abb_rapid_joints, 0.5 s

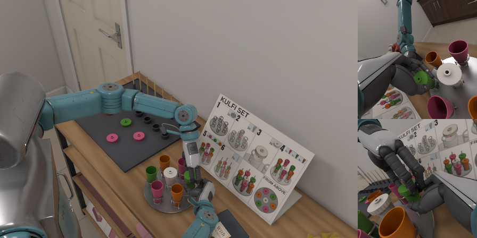R joints 75 14 -104 56 1 24 145, 557 78 68, -33 84 -44, 93 37 0, 16, tips 17 25 124, 15 68 125, 7 45 63. L joints 83 25 -79 65 108 -67 -58, 555 84 115, 1 0 -100, 1 100 0, 40, tips 21 -18 124, 21 -74 126, 4 -73 125. Torso joints 338. Base. Camera 275 -646 1083, 23 71 -67, 95 -30 1
T_ROB_R: MoveAbsJ [75.4,14.3,-103.7,56.2,1.3,24.3,144.8], vmax, fine, tool0;
T_ROB_R: g_MoveTo 16.4;
T_ROB_R: Set_thumb [17.1,25.3,124.2];
T_ROB_R: Set_index [14.6,67.9,124.7];
T_ROB_R: Set_middle [6.7,45.5,62.8];
T_ROB_L: MoveAbsJ [82.9,24.9,-79.5,65.1,107.6,-67.2,-57.9], vmax, fine, tool0;
T_ROB_L: g_MoveTo 40.1;
T_ROB_L: Set_thumb [20.5,-18.3,124.5];
T_ROB_L: Set_index [21.3,-73.8,125.6];
T_ROB_L: Set_middle [3.5,-73.1,124.9];
Set_torso [338.3];
Set_base [0.0,0.0,0.0];

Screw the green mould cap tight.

T_ROB_R: MoveAbsJ [75.4,14.1,-103.9,55.5,1.2,25.3,144.9], vmax, fine, tool0;
T_ROB_R: g_MoveTo 1.0;
T_ROB_R: Set_thumb [14.4,47.6,117.1];
T_ROB_R: Set_index [18.1,47.1,118.7];
T_ROB_R: Set_middle [6.7,45.5,62.7];
T_ROB_L: MoveAbsJ [83.3,17.2,-77.4,50.6,111.0,-80.1,-78.0], vmax, fine, tool0;
T_ROB_L: g_MoveTo 23.2;
T_ROB_L: Set_thumb [11.4,-36.2,120.2];
T_ROB_L: Set_index [21.1,-61.0,122.7];
T_ROB_L: Set_middle [4.3,-67.3,123.3];
